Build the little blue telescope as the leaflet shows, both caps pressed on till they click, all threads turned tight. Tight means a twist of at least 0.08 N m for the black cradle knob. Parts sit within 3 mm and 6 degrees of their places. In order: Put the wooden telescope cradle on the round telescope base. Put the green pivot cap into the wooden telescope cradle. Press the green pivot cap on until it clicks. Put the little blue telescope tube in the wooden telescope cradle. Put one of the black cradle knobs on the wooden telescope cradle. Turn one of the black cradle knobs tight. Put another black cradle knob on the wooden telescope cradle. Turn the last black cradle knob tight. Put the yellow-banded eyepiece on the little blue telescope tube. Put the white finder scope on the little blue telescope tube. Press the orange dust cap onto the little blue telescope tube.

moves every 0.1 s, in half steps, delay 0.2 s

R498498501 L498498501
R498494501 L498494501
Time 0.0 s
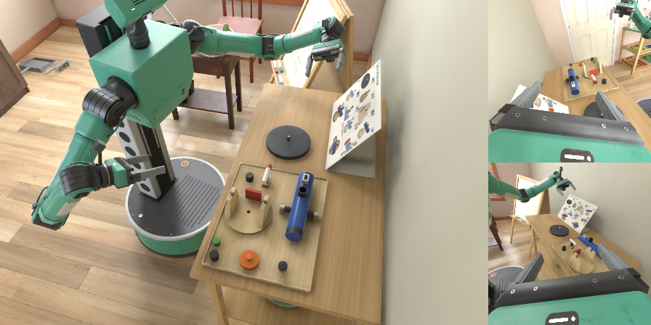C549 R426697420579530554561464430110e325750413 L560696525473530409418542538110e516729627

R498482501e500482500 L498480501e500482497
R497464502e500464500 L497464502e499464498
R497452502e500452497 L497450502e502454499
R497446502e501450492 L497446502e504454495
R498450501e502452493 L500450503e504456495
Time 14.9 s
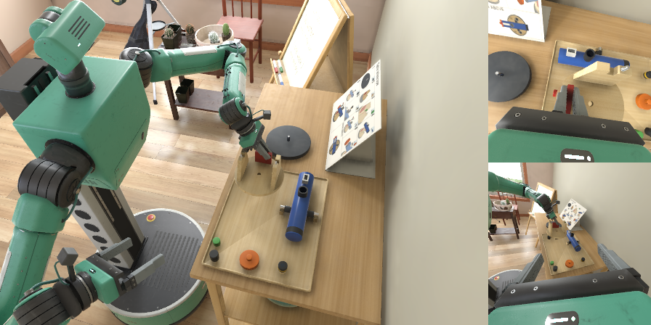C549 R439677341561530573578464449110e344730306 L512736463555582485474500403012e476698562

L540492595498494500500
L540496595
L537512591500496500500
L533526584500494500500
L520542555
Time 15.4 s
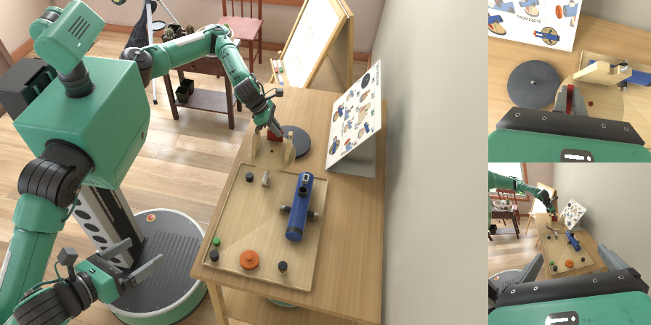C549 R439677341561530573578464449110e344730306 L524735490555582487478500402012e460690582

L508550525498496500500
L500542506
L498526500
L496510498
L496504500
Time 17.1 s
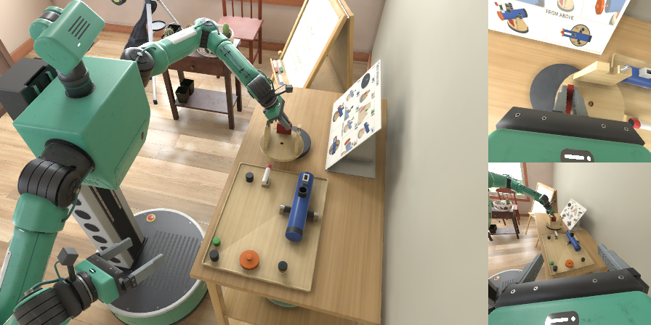C549 R439677341561530573578464449110e344730306 L534749513555583490481500402012e447688591

L520510545500498498500
L508512521
L501512508
L498510500
L496508498
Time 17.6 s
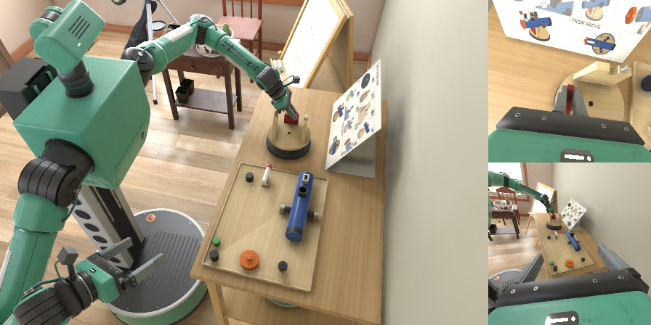C549 R439677341561530573578464449110e344730306 L542752529556582490482501402012e443686594

L496508500
L498512500
L500514500
L498516500
L498514502
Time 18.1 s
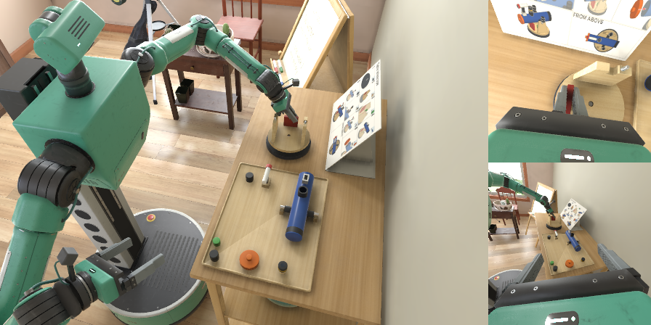C549 R439677341561530573578464449110e344730306 L542756529556582490482500402012e443687594

L498514502e506498498
L498508500
L498506502500500500500
hold
hold
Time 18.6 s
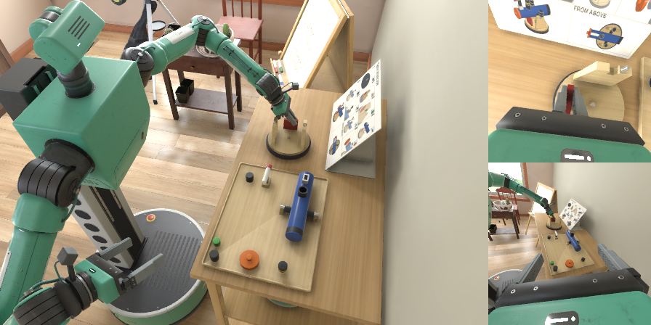C549 R439677341561530573578464449110e344730306 L542760529556582490482500402012e444688593

hold
L500508502500500500521
hold
hold
hold
L494482498
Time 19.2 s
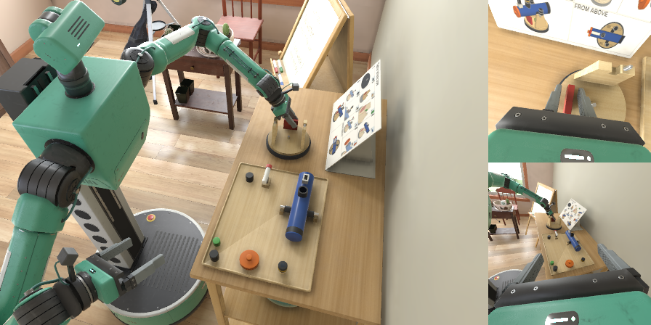C549 R439677341561530573578464449110e344730306 L542761529556582490482500402033e444688593

L490456499
L481430493500500502500
L470412480502502506500
L461418459503502510500
L450444432503500512500
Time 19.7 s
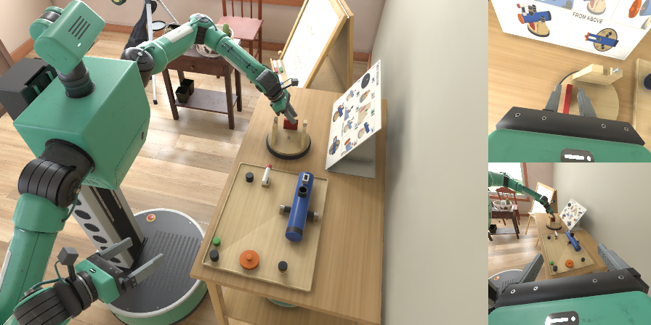C549 R439677341561530573578464449110e344730306 L540753528556582490482500402033e442685594

L445470412503500512511
L442490404503502512500
L444498404501502512500
L444504404501500512500
L444508404503500512500e566520449
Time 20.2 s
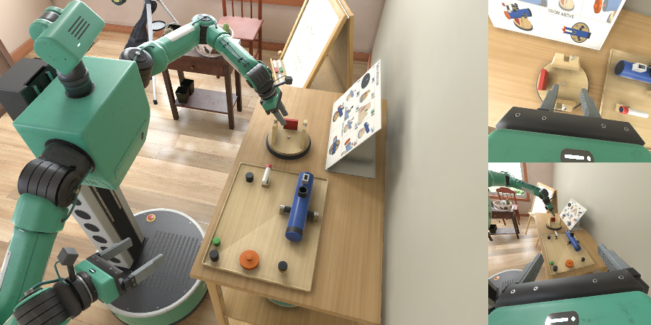C549 R439677341561530573578464449110e344730306 L527740510547588492481501402044e449685591

L444510404503502512500
L446510406503502512500
L444512404501502512500
L444512404501500512500
L444514404503500512500
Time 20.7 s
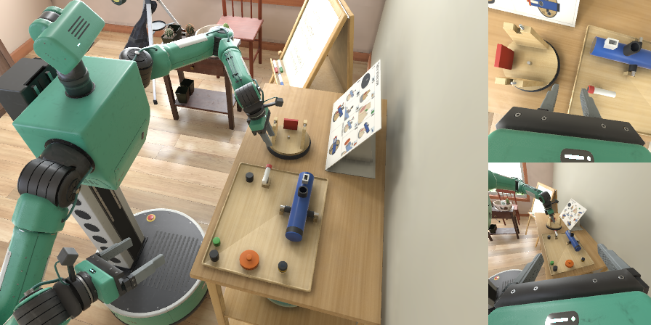C549 R439677340561530573578464449110e344730306 L512742483537592494480501402044e466692576

L446512404503502512500
L446512406501502512500
L447512408501500512500
L444514406503500512500
L446514406503502512500
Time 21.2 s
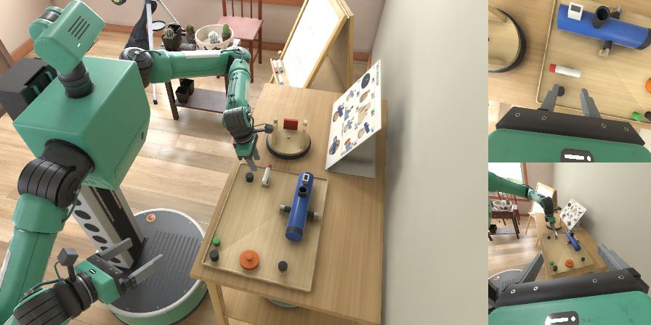C549 R439677340561530573578464449110e344730306 L498746456527596495479501402044e482701552

L444514406501502512500
L444512406501500510500
L447514408501500510500
L446516406501502512500
L447518408501502512500
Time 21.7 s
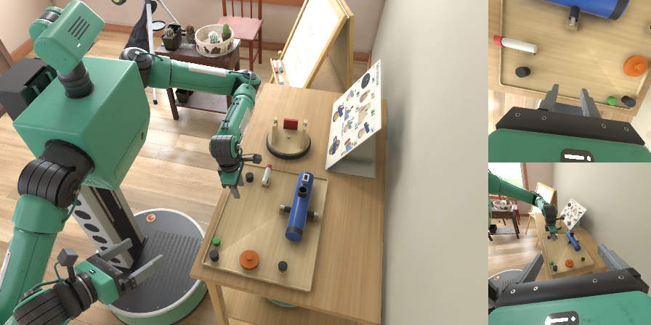C549 R439677340561530573578464449110e344730306 L483750430516599497478501402044e490708522

L447522408501500512500
L447528410501500510500
L456536425501502508500
L470544452501502508500
L484544475498500506500
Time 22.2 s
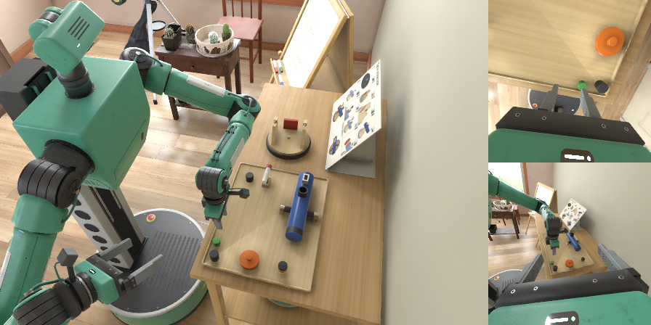C549 R439677340561530573578464449110e344730306 L469756404505600499478501403044e488714493

L493532492498500504500
L496520502
L498510502
L500502502500500500500
hold
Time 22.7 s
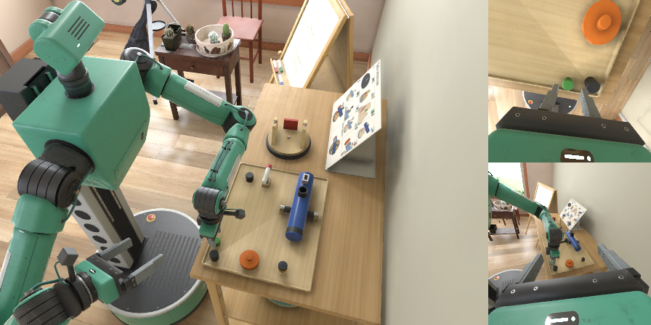C549 R439677340561530573578464449110e344730306 L464766396500600500477500403044e484719487

L498498502
hold
hold
L500516504
L502534506
L502536506
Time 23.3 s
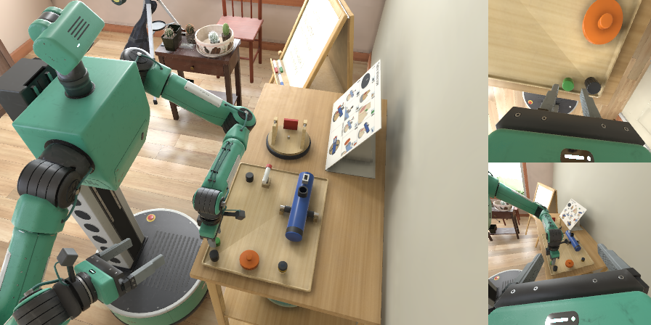C549 R439677340561530573578464449110e344730306 L464767396500600500477500403044e484720487

L500528504
L498518502
L498508502
L498502502
hold
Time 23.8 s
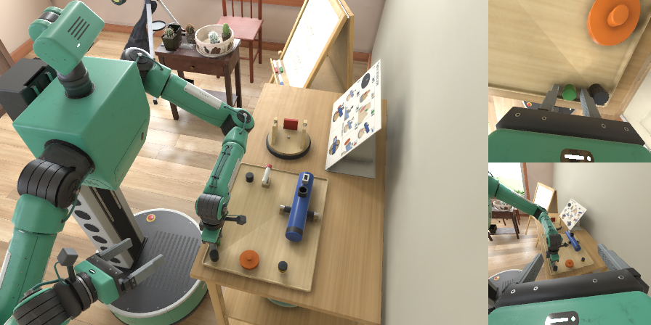C549 R439677340561530573578464449110e344730306 L465775397500600500477500403044e482723488

L498498502500500500460
L498498502500500500460
L500498500500500500460
hold
L498494502
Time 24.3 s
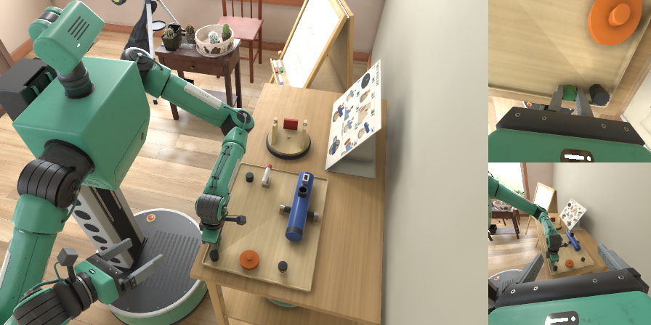C549 R439677340561530573578464449110e344730306 L465775397500600500477500403025e482723488

L498484502
L498472502
L498460502
L500458502
L500462502
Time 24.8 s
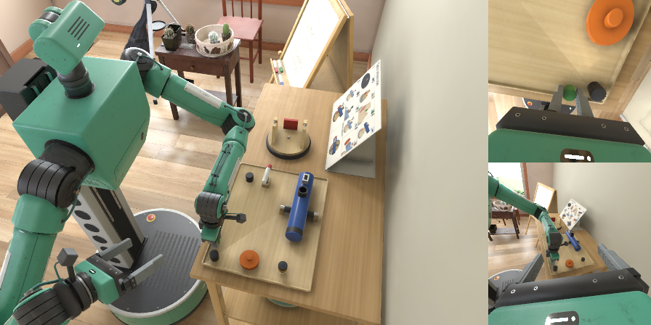C549 R439677340561530573578464449110e344730306 L465771397500600500477500403025e483722488

L498474502
hold
hold
hold
L505478514
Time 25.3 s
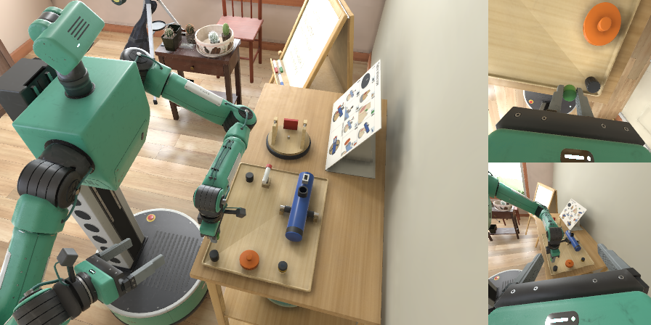C549 R439677340561530573578464449110e344730306 L465765397500600500477500403025e485719487

L514458529
L530460554
L544472579500498500500
L549482588
L551486590
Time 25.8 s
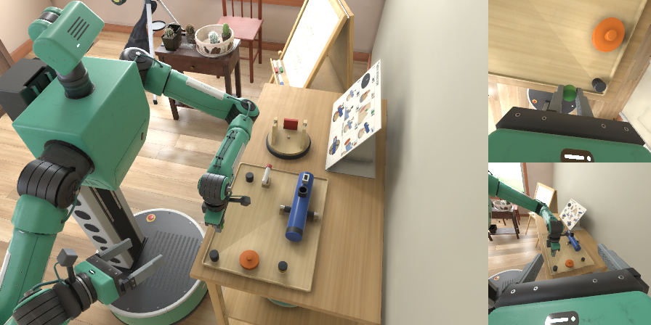C549 R439677340561530573578464449110e344730306 L470758405500600500477500403025e487716493

L551488590
L551490590500498500500
L549490588
L549490590
L551492590
